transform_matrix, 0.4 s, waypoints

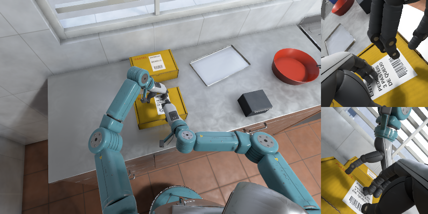R 513 162 1024, 48 17 -86, 81 28 51, 22, tips 14 27 124, 21 64 126, 5 65 126. L 586 213 998, -8 16 -98, -42 89 18, 62, tips 15 -8 125, 22 -86 126, 4 -84 125. Base. Camera 157 176 1777, 45 1 -89, 6 -100 1
right matrix: -0.329 0.814 0.479 0.513 0.944 0.282 0.169 0.162 0.003 0.508 -0.861 1.024; gripper: 0.022; thumb: 0.014 0.027 0.124; index: 0.021 0.064 0.126; middle: 0.005 0.065 0.126
left matrix: -0.902 -0.425 -0.076 0.586 -0.431 0.887 0.163 0.213 -0.002 0.180 -0.984 0.998; gripper: 0.062; thumb: 0.015 -0.008 0.125; index: 0.022 -0.086 0.126; middle: 0.004 -0.084 0.125
base: 0.000 0.000 0.000

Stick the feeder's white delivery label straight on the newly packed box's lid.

right matrix: -0.458 0.745 0.485 0.496 0.889 0.379 0.257 0.105 0.008 0.549 -0.836 1.046; gripper: 0.059; thumb: 0.015 0.009 0.125; index: 0.021 0.084 0.126; middle: 0.004 0.084 0.126
left matrix: -0.900 -0.426 -0.093 0.587 -0.436 0.879 0.190 0.217 0.000 0.212 -0.977 0.986; gripper: 0.067; index: 0.020 -0.090 0.126; middle: 0.004 -0.088 0.126
